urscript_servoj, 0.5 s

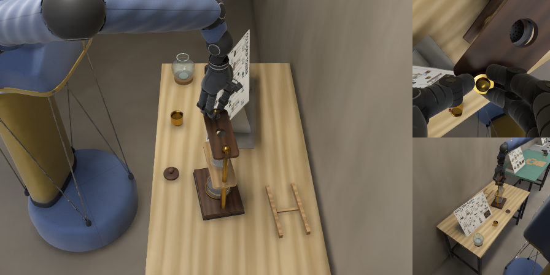R joints 127 29 -131 112 -59 22 -72, 722 -159 359, -1 0 -100, -50 -86 0, 13, tips 0 -19 175, 15 15 177, -15 18 178. Torso joints 732. Base. Camera 924 -1182 1421, -15 64 -75, 97 23 1
servoj([2.2145, 0.4991, -2.2826, 1.9476, -1.0297, 0.3913, -1.2613])
rq_move(233)
set_thumb([0.000, -0.019, 0.175])
set_index([0.015, 0.015, 0.177])
set_middle([-0.015, 0.018, 0.178])
set_torso([0.732])
set_base([0.000, 0.000, 0.0000])

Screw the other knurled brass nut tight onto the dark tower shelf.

servoj([2.1590, 0.5340, -2.1935, 1.9366, -1.1189, 0.3706, -0.3330])
rq_move(255)
set_thumb([0.000, -0.010, 0.172])
set_index([0.015, 0.008, 0.174])
set_middle([-0.015, 0.008, 0.174])
